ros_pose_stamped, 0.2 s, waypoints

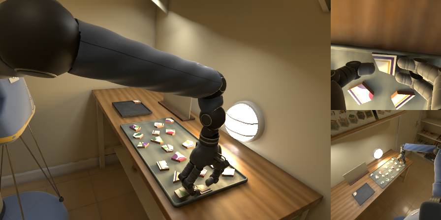R 800 -571 17, 1 0 -100, -98 -21 0, 39, tips 0 -32 159, 15 30 160, -15 30 160. Base. Camera 472 -1061 519, 32 87 -37, 95 -31 7
pose: {position: {x: 0.7998, y: -0.5714, z: 0.0174}, orientation: {x: -0.777, y: 0.630, z: -0.003, w: 0.001}}
gripper: {position: 0.0393}
thumb: {thumb_x: 0.0000, thumb_y: -0.0316, thumb_z: 0.1589}
index: {index_x: 0.0152, index_y: 0.0304, index_z: 0.1599}
middle: {middle_x: -0.0152, middle_y: 0.0300, middle_z: 0.1599}
base: {forward: 0.0000, left: 0.0000, turn_left: 0.000}

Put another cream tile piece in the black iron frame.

pose: {position: {x: 0.7998, y: -0.5714, z: 0.0173}, orientation: {x: -0.777, y: 0.630, z: -0.003, w: 0.001}}
gripper: {position: 0.0302}
thumb: {thumb_x: 0.0000, thumb_y: -0.0266, thumb_z: 0.1589}
index: {index_x: 0.0152, index_y: 0.0254, index_z: 0.1599}
middle: {middle_x: -0.0152, middle_y: 0.0250, middle_z: 0.1599}
base: {forward: 0.0000, left: 0.0001, turn_left: 0.000}
